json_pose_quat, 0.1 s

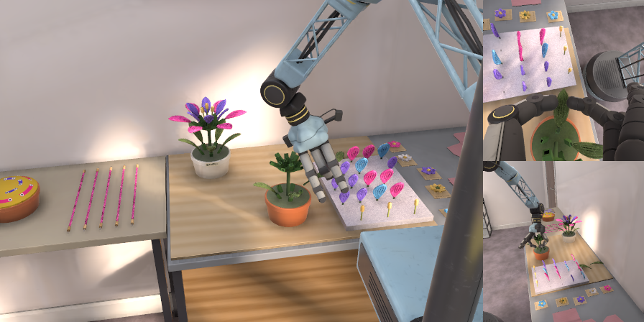R 646 154 167, -13 -48 -87, -98 18 4, 13, tips 0 -21 158, 30 116 164, 0 15 160, -30 115 164. Camera -433 467 864, 86 -6 -51, -9 -100 -3
{"arm": {"position": [0.646, 0.154, 0.167], "rotation": [0.210, 0.621, -0.740, 0.150], "gripper": 0.013, "thumb": [0.000, -0.021, 0.158], "index": [0.030, 0.116, 0.164], "middle": [0.000, 0.015, 0.160], "ring": [-0.030, 0.115, 0.164]}}

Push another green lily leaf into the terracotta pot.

{"arm": {"position": [0.645, 0.159, 0.162], "rotation": [0.214, 0.620, -0.741, 0.148], "gripper": 0.011, "thumb": [0.000, -0.020, 0.157], "index": [0.030, 0.115, 0.164], "middle": [0.000, 0.014, 0.159]}}
